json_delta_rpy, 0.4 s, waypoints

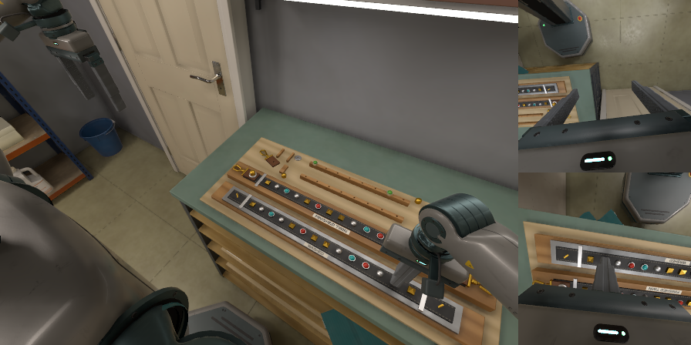R 423 -411 57, 1 0 -100, 7 100 0, 0. L 398 400 333, 0 -1 -100, 0 100 -1, 128. Base. Camera 118 -285 666, 54 39 -74, 51 -86 -8

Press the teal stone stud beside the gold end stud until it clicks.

{"right": {"position": {"x": -0.1, "y": -23.7, "z": 3.6}, "rotation": {"roll": 0.1, "pitch": 0.7, "yaw": -0.1}}, "left": {"position": {"x": 4.3, "y": -3.0, "z": 0.1}, "rotation": {"roll": 0.1, "pitch": 0.1, "yaw": 0.0}}, "base": {"forward": 0.2, "left": 0.0, "turn_left": 0.0}}
